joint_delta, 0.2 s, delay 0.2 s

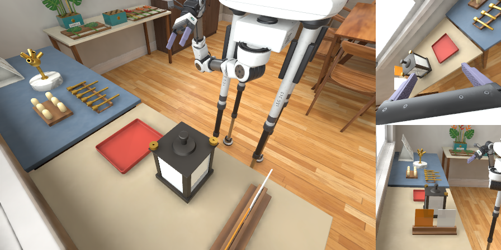R joints 113 66 -18 127 -68 110 38, 396 -290 343, 77 8 -63, -25 -87 -42, 110. Torso joints 538. Base. Camera 996 247 662, -55 -43 -71, -61 79 -1

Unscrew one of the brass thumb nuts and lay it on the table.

R452780390457479478744443 B500500500
